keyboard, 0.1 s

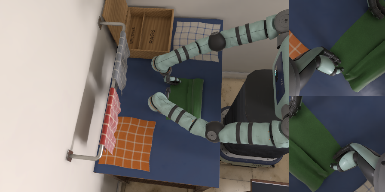R 63 1334 627, 82 57 -10, -56 82 7, 12, tips 13 27 104, 18 52 105, 4 51 105. L 48 1332 448, 82 57 -10, 56 -82 -7, 12, tips 13 -27 104, 18 -52 106, 4 -52 105. Base. Camera 1364, -8 92 38, 100 9 0

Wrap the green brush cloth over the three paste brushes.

R> a2 f1 x1 L> a2
